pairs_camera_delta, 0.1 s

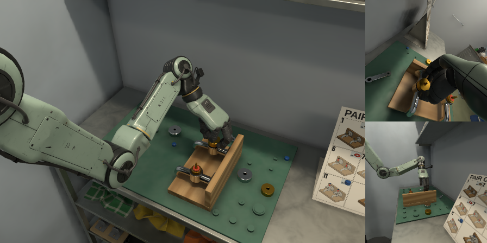R 103 55 1022, 4 74 67, 79 39 -48, 38, tips 19 27 148, 31 84 150, 9 85 149, -13 52 67. Base. Camera 841, -3 -75 -66

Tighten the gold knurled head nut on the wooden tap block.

position x=+0 y=+0 z=+0 rotation rx=-0.1 ry=-0.1 rz=+0.1 grip=+3 thumb thumb_x=+0 thumb_y=-1 thumb_z=+0 index index_x=+0 index_y=+2 index_z=+0 middle middle_x=+0 middle_y=+1 middle_z=+0 ring ring_x=+0 ring_y=+0 ring_z=+0 | base forward=+0 left=+0 turn_left=+0.0
